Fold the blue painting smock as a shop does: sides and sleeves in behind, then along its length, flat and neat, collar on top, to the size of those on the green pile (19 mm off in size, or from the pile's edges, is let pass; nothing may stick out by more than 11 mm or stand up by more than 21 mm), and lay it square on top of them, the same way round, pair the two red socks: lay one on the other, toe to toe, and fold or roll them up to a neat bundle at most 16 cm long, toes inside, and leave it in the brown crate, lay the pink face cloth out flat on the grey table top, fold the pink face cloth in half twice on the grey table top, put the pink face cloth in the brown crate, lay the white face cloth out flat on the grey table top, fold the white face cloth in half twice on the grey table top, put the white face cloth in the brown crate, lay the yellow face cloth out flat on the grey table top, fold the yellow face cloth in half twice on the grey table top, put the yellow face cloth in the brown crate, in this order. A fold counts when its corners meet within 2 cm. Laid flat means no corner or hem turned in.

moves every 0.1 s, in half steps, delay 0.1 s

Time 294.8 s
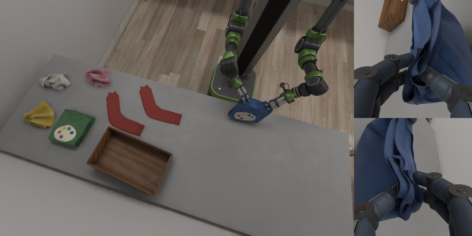C570 R599715352551539423485416448001t500489647i512507647m488509647e593698468 L629715343415539463516584553000t500509646i512493647m488494647e699698436

R493480472 L492482474
R492482474 L492482474
R495486483 L495488483502500500500
hold
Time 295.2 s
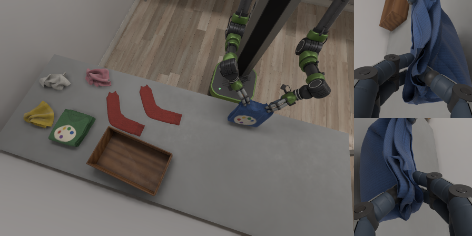C570 R597712347551539424485417447001t500489647i512507647m488509647e591695462 L628713338416539464516583553000t500509646i512493647m488494647e697696431

hold
hold
hold
hold
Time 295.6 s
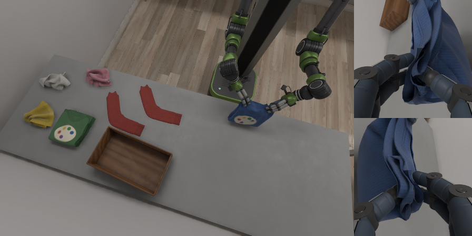C570 R597712347551539424485417447001t500489647i512507647m488509647e590695461 L628712338415540464516583554000t500509646i512493647m488494647e696695429

L502498502
hold
L502496502
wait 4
R500490502e499488496 L500490502e498490498
R500474502e499474496 L500474502e498474498
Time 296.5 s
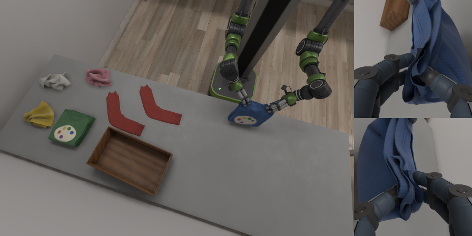C570 R597712347551539424485417447001t500489647i512507647m488509647e590694461 L628712338415540464516583554000t500509646i512493647m488494647e696695429

R500454502e499458496 L502454502e498458498
R501440504e499448494 L501440504e499450496
R501438504e499446494 L501438504e499446496
R502440502502500498500e499446494 L500440502e499446496
